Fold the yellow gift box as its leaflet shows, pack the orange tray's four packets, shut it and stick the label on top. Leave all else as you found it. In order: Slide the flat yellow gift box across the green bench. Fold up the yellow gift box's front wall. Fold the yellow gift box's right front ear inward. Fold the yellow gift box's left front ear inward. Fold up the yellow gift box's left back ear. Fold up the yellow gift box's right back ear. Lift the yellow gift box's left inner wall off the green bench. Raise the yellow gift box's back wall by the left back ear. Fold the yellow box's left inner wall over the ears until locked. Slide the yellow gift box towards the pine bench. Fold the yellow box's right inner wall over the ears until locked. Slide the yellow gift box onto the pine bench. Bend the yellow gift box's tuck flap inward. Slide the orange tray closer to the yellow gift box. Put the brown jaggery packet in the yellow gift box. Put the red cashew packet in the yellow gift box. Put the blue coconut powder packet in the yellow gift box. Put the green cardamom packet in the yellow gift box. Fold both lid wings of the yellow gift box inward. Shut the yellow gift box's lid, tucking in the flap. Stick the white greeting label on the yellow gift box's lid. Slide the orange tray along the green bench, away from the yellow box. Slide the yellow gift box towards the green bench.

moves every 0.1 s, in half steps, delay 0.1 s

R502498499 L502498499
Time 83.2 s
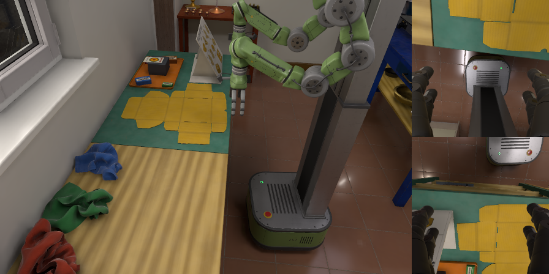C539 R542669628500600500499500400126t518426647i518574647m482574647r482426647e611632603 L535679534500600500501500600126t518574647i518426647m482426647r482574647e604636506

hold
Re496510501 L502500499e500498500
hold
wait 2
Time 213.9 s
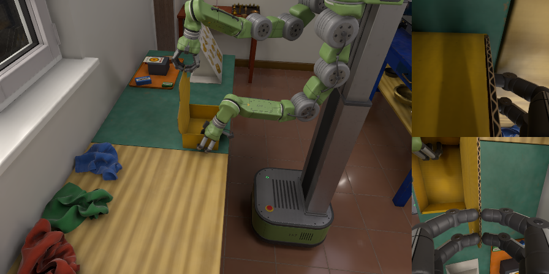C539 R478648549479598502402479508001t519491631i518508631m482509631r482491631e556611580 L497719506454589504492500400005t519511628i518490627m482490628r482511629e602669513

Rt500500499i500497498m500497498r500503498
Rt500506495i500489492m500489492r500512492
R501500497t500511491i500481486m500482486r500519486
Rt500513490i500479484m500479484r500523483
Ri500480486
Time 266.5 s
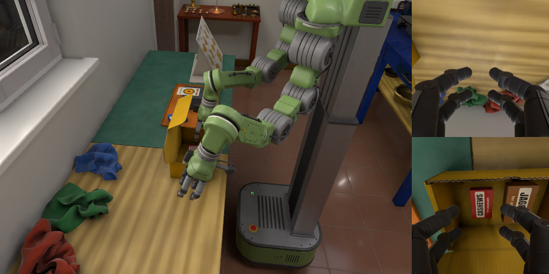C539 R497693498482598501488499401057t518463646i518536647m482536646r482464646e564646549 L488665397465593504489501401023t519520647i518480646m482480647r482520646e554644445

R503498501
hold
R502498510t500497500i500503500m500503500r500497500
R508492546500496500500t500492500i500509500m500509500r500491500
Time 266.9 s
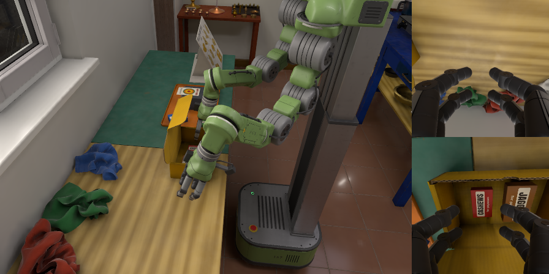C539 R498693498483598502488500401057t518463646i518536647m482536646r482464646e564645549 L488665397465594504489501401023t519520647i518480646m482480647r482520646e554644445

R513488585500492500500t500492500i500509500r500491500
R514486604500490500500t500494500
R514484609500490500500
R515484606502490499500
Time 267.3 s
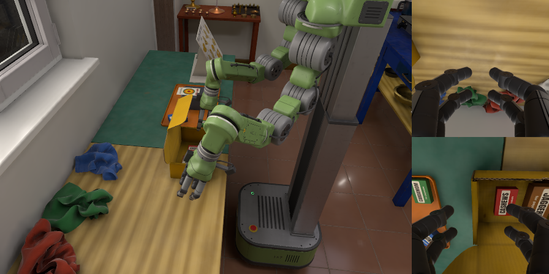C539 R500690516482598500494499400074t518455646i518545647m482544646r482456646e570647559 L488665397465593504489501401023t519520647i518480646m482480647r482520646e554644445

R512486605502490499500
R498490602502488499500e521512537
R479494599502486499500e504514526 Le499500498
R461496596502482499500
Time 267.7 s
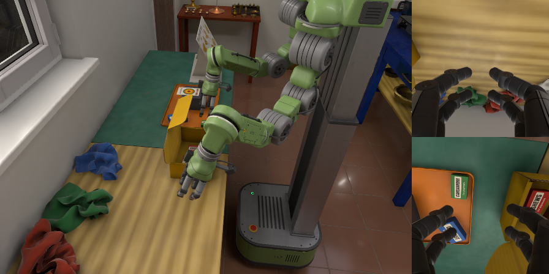C539 R500688538483598499503499400075t518455646i518545647m482545646r482455646e577650569 L488665397465593504489501401023t519520647i518480646m482480647r482520646e554644445

R447496588502480499500
R427498564501480502500
R407498537501478502500
R400496525501476502500
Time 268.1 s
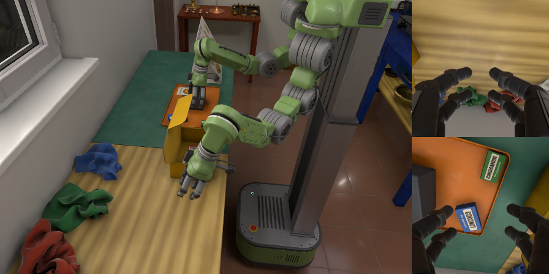C539 R486687554483599496518499402075t518455646i518545647m482545646r482455646e570650572 L488665397465593504489501401023t519520647i518480646m482480647r482520646e554644445

R403500522501478502500
R432530514501484502500
R464556508501492502500
R489544504
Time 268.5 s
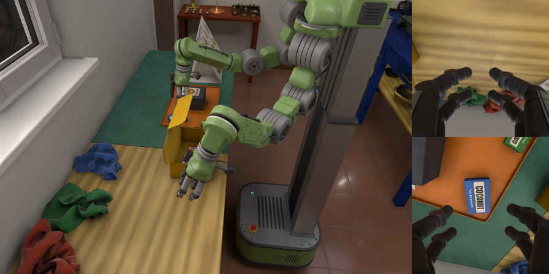C539 R469692557485599494532499405075t518455646i518545647m482545646r482455646e553648572 L488666397465594504489501401023t519520647i518480646m482480647r482520646e554644445

R500516500
hold
R504500499501498502500
hold
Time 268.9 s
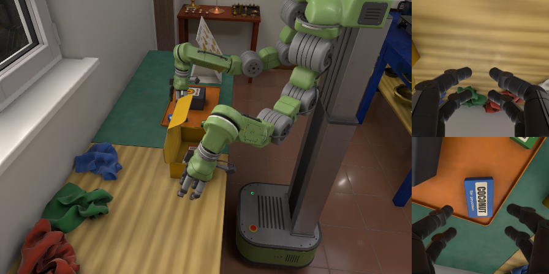C539 R468696557484599495532500405075t518455646i518545647m482545646r482455646e553650572 L488665397465593504489501401023t519520647i518480646m482480647r482520646e554644445

L501498502
R501504502e502490499
R501522504e501500502 Le500494500
R500542504
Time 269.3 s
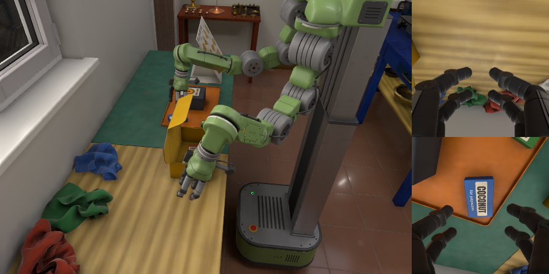C539 R467696557484599495533500406075t518455646i518545647m482545646r482455646e553649572 L488665397465593504489501401023t519520647i518480646m482480647r482520646e554644445

R500550504
R499546503
R503546501
R503542501t500503500i500497500m500497500r500503500
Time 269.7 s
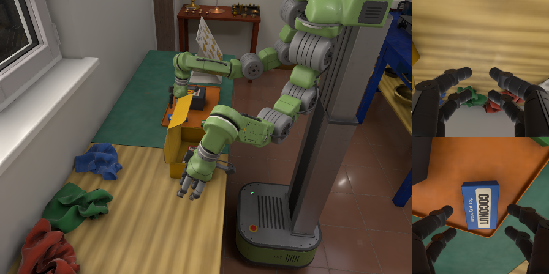C539 R467707558484599495533500406075t518455646i518545647m482545646r482455646e553652572 L488665397465594504489501401023t519520647i518480646m482480647r482520646e554644445

R503528503t500505500i500495500m500495500r500505500
R503514501t500505500m500495500r500505500
R503508501t500501500i500499500m500499500r500501500
R503506501t500504500i500494500m500494500r500506500
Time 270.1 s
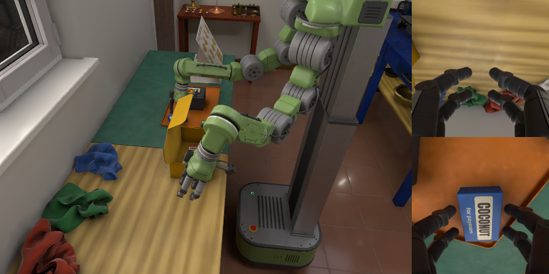C539 R467713558484599495533500406066t518459646i518541647m482541646r482459646e554655572 L488665397465593504489501401023t519520647i518480646m482480647r482520646e554644445

Rt500502500i500498500m500498500r500502500
Rt500503500i500496500m500496500r500505500
R501498502t500507499i500490499m500490499r500510499
Rt500505500i500495500m500495500r500505500
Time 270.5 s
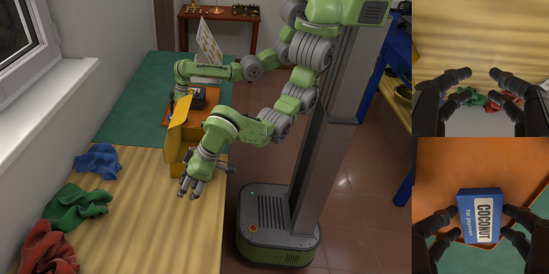C539 R467714558484599495533500406060t518462646i518538647m482537646r482463646e554655572 L488665397465593504489501401023t519520647i518480646m482480647r482520646e554644445

Rt500505500i500495500m500495500r500500501
Rt500502500r500504500
Rt500505499i500491498m500491498r500510498
Rt500509498i500486497m500486497r500516497
Ri500486497
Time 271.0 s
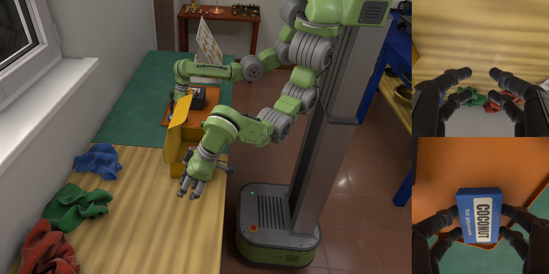C539 R467714558484598495533500406052t518465646i518534646m482534646r482466646e554655572 L488665397465593504489501401023t519520647i518480646m482480647r482520646e554644445

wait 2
R503476501
R503450501
R503424501
R504410500
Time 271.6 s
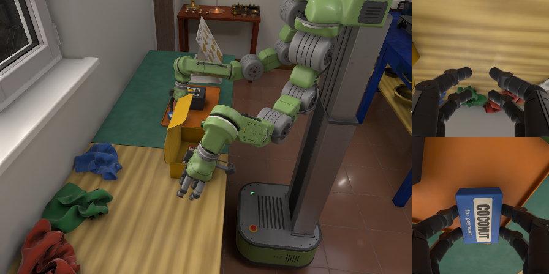C539 R467709558483598495533500405051t518466646i518533646m482534646r482466646e554653572 L488665397465594504489501401023t519520647i518480646m482480647r482520646e554644445

R513410499499502498500
R526420494499506498500
R558450483500514500500
R590478472500520500500
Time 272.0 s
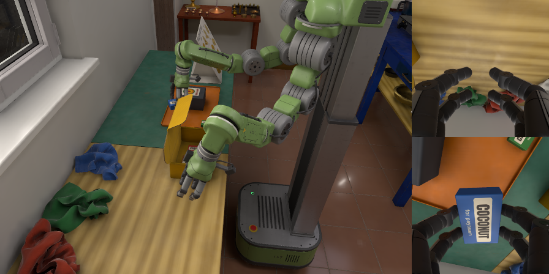C539 R470691557483598495531500405051t518466646i518533646m482534646r482466646e555647572 L488665397465594504489501401023t519520647i518480646m482480647r482520646e554644445

R607492466499524498500
R604494458499524498500
R588498439499524498500
R569502419501522497500
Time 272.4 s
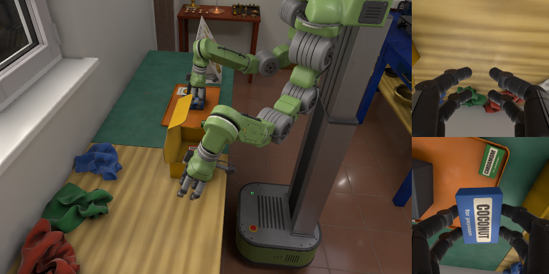C539 R490687549482598497515500401051t518466646i518533646m482534646r482466646e572649572 L488665397465593504489501401023t519520647i518480646m482480647r482520646e554644445

R545504404499518498500
R526504399499516498500
R508502396499516498500
R498502393499514498500
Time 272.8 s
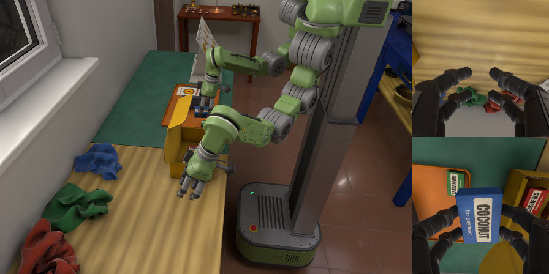C539 R500688530482598501500501400051t518466646i518533646m482534646r482467646e575647567 L488665397465594504489501401023t519520647i518480646m482480647r482520646e554644445

R493502391497512499500
R490506394498512501500
R488518410498508501500
R485532431
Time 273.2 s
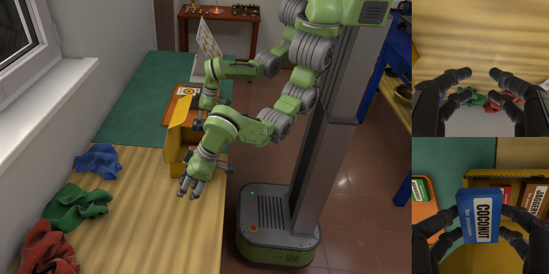C539 R498689506483599503490501401051t518466646i518533646m482534646r482467646e566642554 L488665397465593504489500401023t519520647i518480646m482480647r482520646e554644445

R478546466
R472556494
R481562506
R493560505
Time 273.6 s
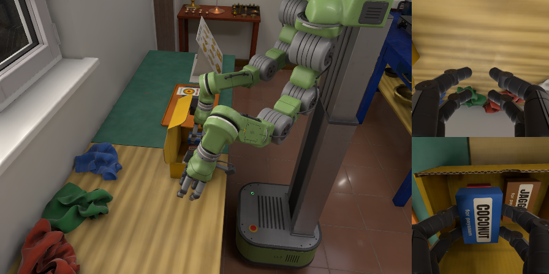C539 R493698497483599503489501401051t518466646i518533646m482534646r482467646e561643547 L488665396465593504489501401023t519520647i518480646m482480647r482520646e554644445

R500546504
R501526504
R503510503
hold
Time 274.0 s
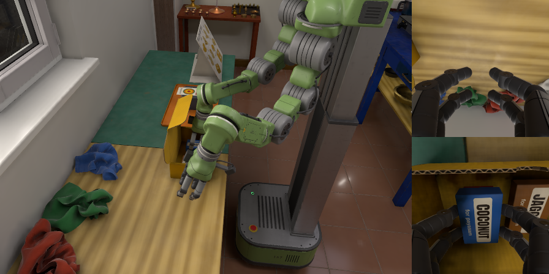C539 R492708497483599502489500401051t518466646i518533646m482534646r482467646e560646547 L488665397465593504489501401023t519520647i518480646m482480647r482520646e554644445

hold
hold
hold
R501500502t500506499i500490498m500490498r500511498
Rt500502500i500497500m500497500r500504500
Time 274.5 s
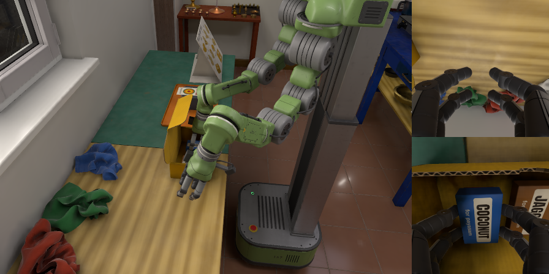C539 R492708497483599502489500401051t518466646i518533646m482534646r482467646e561647548 L488665397465593504489501401023t519520647i518480646m482480647r482520646e554644445

Rt500499500i500501500m500501500r500499500
Rt500499500i500501500m500501500r500499500
R503496501t500498500i500502500m500502500r500498500
R503490501t500498500i500502500m500502500r500498500
R505470502t500496500i500504500m500504500r500496500
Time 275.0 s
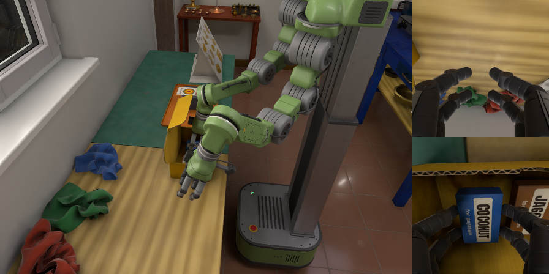C539 R492708497483599502489500401056t518464646i518536647m482536646r482464647e560647548 L488665397465593504489501401023t519520647i518480646m482480647r482520646e554644445

R510446503t500497500
R523430504i500503500r500497500
R535428505
R526452507
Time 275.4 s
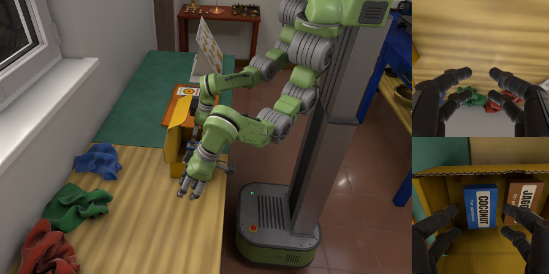C539 R495697498483598502489500401062t518461646i518539647m482539646r482461647e562644548 L488665396465594504489501401023t519520647i518480646m482480647r482520646e554644445

hold
R503498501
R500500500500502500500
hold
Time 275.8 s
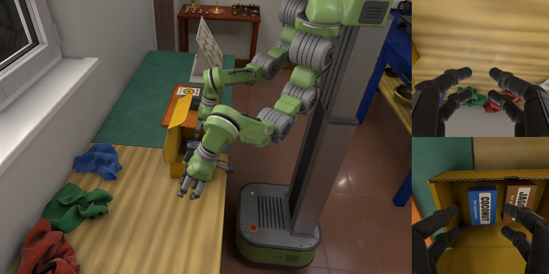C539 R497693498483598502489500401063t518461646i518539647m482539646r482460647e564642549 L488665397465593504489501401023t519520647i518480646m482480647r482520646e554644445

hold
hold
hold
R503498503
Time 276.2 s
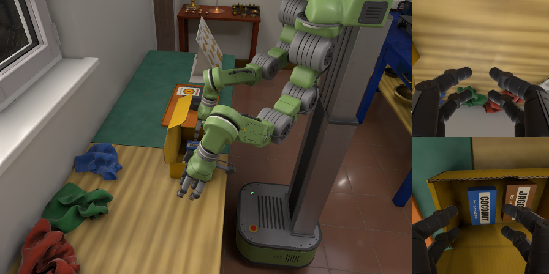C539 R497693498483598502488500401063t518461646i518539647m482539646r482460647e564642549 L488665397465593504489501401023t519520647i518480646m482480647r482520646e554644445

R503500503
hold
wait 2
R510490546499500496500t500502500i500497500m500497500r500503500
R515484591500500494500t500506499i500492499m500492499r500508499
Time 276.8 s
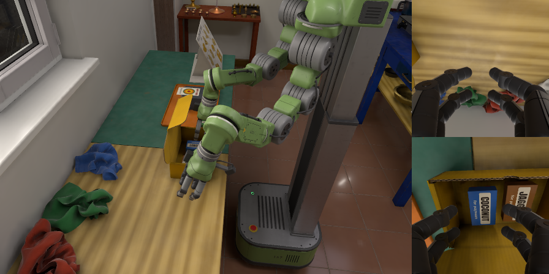C539 R497693498483598502488500401063t518461646i518539647m482539646r482460647e564642549 L488665397465593504489501401023t519520647i518480646m482480647r482520646e554644445

R519484611500502494500t500501500i500498500m500498500r500502500
R519484611499502492500
R518484609501502491500t500498501
R515484608501502491500
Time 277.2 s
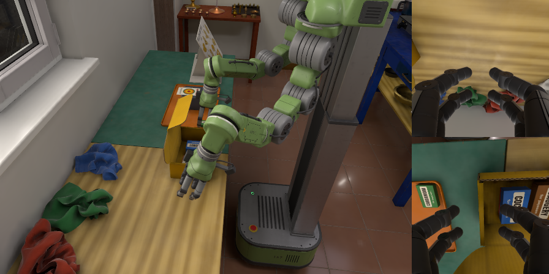C539 R501690519487599501488499401057t518463646i518536646m482536646r482464646e571643562 L488665397465593504489501401023t519520647i518480646m482480647r482520646e554644445

R515490608
R514502604501504497500
R512536577
R507562545502504499500
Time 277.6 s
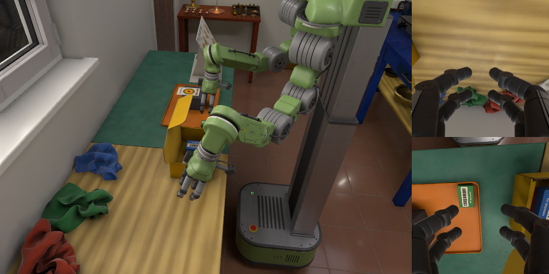C539 R503688541491600501486499401059t518462647i518537647m482537646r482463647e578643571 L488665396465593505489501401023t519520647i518480646m482480647r482520646e554644445

R503548518
R502516506
hold
hold
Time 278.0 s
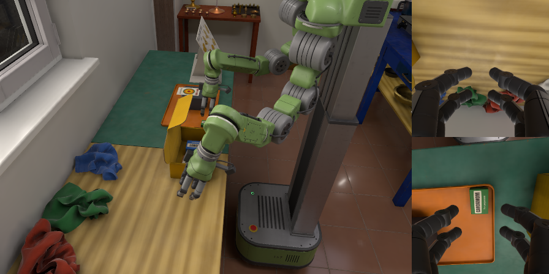C539 R504697547492600501484500401059t518462647i518537647m482537646r482463647e581647573 L488665397465594504489501401023t519520647i518480646m482480647r482520646e554644445

R503520507500496500500
R503540512500492500500
R503548512
R504546509498496501500
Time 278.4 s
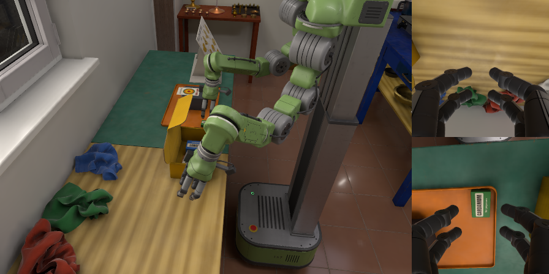C539 R504701548492600501487500401059t518462647i518537647m482537646r482463647e581649573 L488665397465593504489501401023t519520647i518480646m482480647r482520646e554644445

R502544506
R503540503501498502500
R503530501
R503520501t500503500i500497500m500497500r500503500
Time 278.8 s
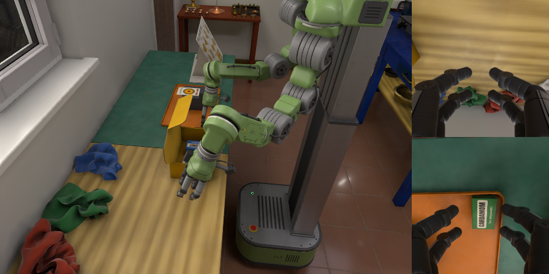C539 R504711549492600501489500401059t518462647i518537647m482537646r482463647e583653574 L488665397465593504489501401023t519520647i518480646m482480647r482520646e554644445

R501510504t500505500i500495500m500495500r500505500
R502506506t500502500i500499500m500499500r500501500
R503506507t500504499i500493499m500494499r500506499
R503506507t500507498i500487498m500490498r500510498
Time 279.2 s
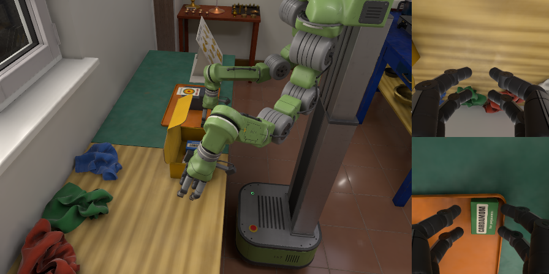C539 R504713549491600501489500401055t518466647i518537646m482534646r482466647e583654574 L488665396465593504489501401023t519520647i518480646m482480647r482520646e554644445

R502508506t500509498i500484498m500487498r500514497
R501504502t500509499i500487498m500488498r500513498
Rt500508499i500489498m500489498r500511498
Rt500497502i500505502m500505502r500496502
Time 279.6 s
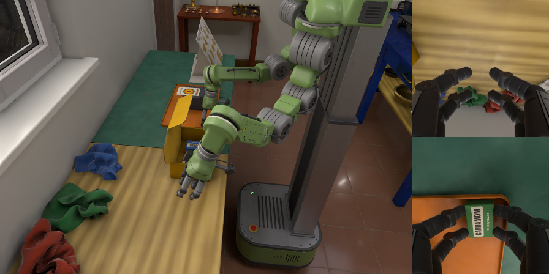C539 R504715550491600501489500401036t518473645i518525645m482525645r482474645e583654574 L488665397465594504489501401023t519520647i518480646m482480647r482520646e554644445

Rt500496502i500506503m500506502r500495502
Rt500501500i500498500m500498500r500502500
Rt500507498i500490498m500490498r500510498
Rt500511497i500485496m500484496r500515496
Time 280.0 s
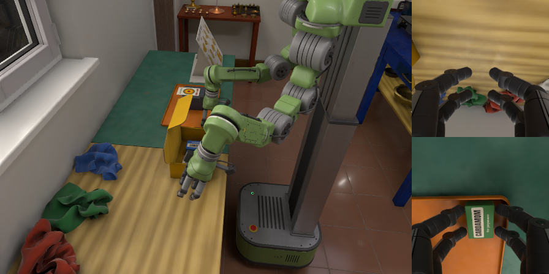C539 R505715550491600501489500401042t518471647i518529647m482529647r482471647e583654574 L488665397465593504489501401023t519520647i518480646m482480647r482520646e554644445

hold
Rm500488497
hold
Rr500513497
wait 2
R503476501
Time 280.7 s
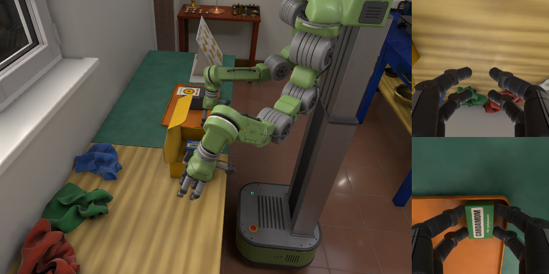C539 R504715550491600501489500401035t518474646i518525646m482525646r482475646e583654574 L488665397465593504489501401023t519520647i518480646m482480647r482520646e554644445

R503448501
R501422502
R502408499e488474496
R500408489e479480491
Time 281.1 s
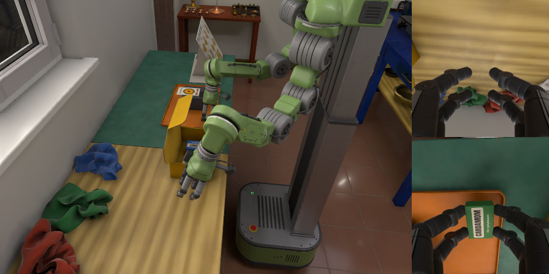C539 R505705550491600501489500401035t518474646i518525646m482525646r482475646e583651574 L488665397465593504489501401023t519520647i518480646m482480647r482520646e554644445

R499420470e472482485
R494446438e464484474
R490470407499502498500
R491490392
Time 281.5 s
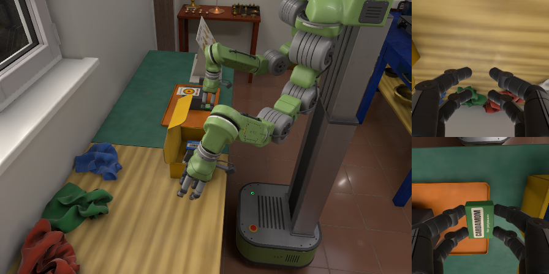C539 R504689542491600501489500401034t518474646i518525646m482525646r482475646e578647571 L488665397465593504489501401023t519520647i518480646m482480647r482520646e554644445

R489496388
R490500390
R492502389
R490502390
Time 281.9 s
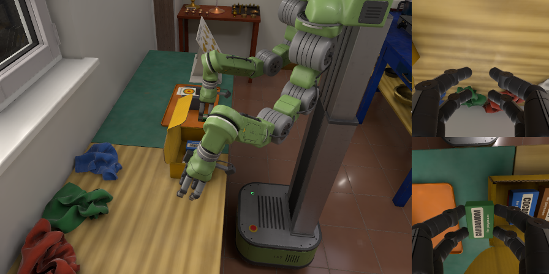C539 R501688518492600502488501401034t518474646i518525646m482525646r482475646e568643560 L488665396465594504489501401023t519520647i518480646m482480647r482520646e554644445

R489502388
R489502388
R491504392
R491512398
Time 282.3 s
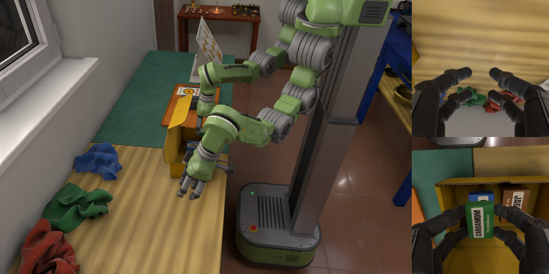C539 R499688494492600502488501401034t518474646i518525646m482525646r482475646e559637545 L488665397465593504489500401023t519520647i518480646m482480647r482520646e554644445

R488524412
R482542449
R476558488
R483568505
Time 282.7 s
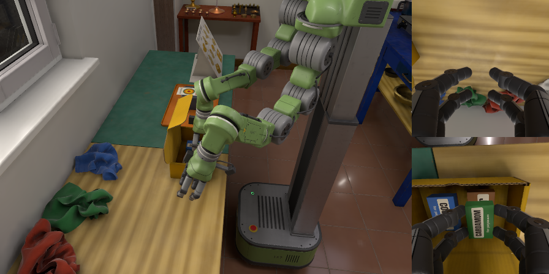C539 R496694476492600502488501401034t518474646i518525646m482525646r482475646e553633532 L488665396465593504489501401023t519520647i518480646m482480647r482520646e554644445

R494564507
R498548505499500503500
R500528504
R503512501
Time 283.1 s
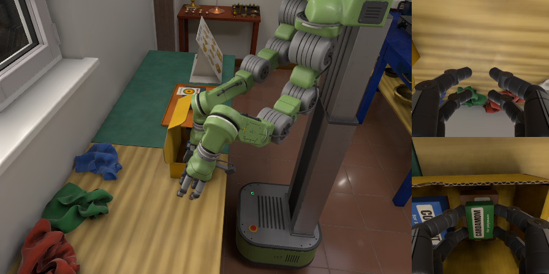C539 R493707476492600502488501401034t518474646i518525646m482525646r482475646e551637531 L488665397465594504489500401023t519520647i518480646m482480647r482520646e554644445

R503504503
hold
hold
hold
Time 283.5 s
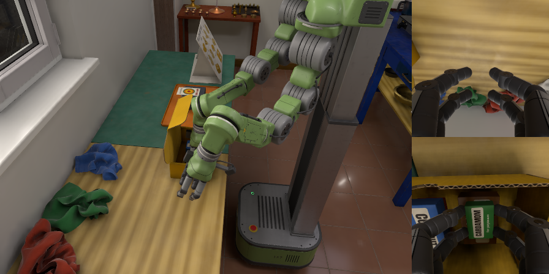C539 R493708476491600501488500401034t518474646i518525646m482525646r482475646e551637532 L488665396465593504489501401023t519520647i518480646m482480647r482520646e554644445

Rt500506499i500491498m500491498r500509498
R501500502t500502499i500497499m500497499r500503499
Rt500499500i500501500m500501500r500499500
R503496501t500499500i500501500m500501500r500499500
Rt500498500i500502500m500502500r500498500
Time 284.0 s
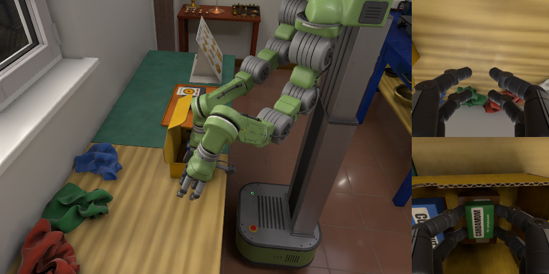C539 R493709476491600501488500401036t518473646i518526646m482526646r482474646e551637532 L488665396465593504489501401023t519520647i518480646m482480647r482520646e554644445

R503492503t500498500i500502500m500502500r500498500
R503472503t500496500i500504500m500504500r500496500
R506448504t500498500r500496500
R517430506t500498500i500503500m500503500
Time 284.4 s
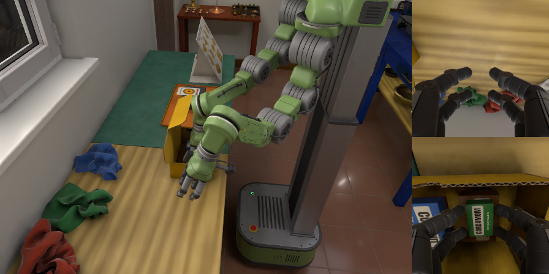C539 R493706476491600501488500401042t518470646i518528646m482529646r482471647e551637532 L488665397465593504489501401023t519520647i518480646m482480647r482520646e554644445

R526428507i500502500
R521452504
R510482504
hold
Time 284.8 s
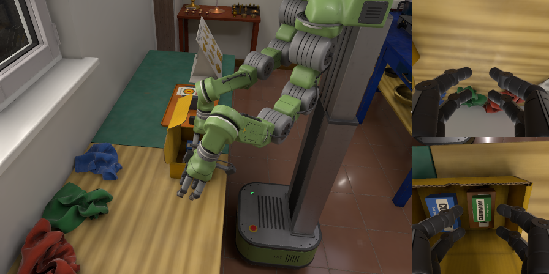C539 R497693477491600501488500401046t518469646i518531646m482531646r482468647e554634534 L488665397465593504489501401023t519520647i518480646m482480647r482520646e554644445

hold
hold
hold
B499503500
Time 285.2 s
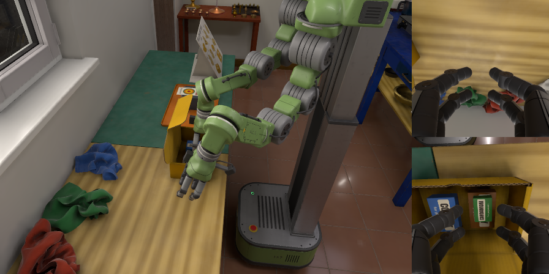C539 R497693477491600501488500401047t518469646i518531646m482531646r482468647e554633534 L488665396465594504489501401023t519520647i518480646m482480647r482520646e554644445

B496509500
B491519499
B485529499
B481538499
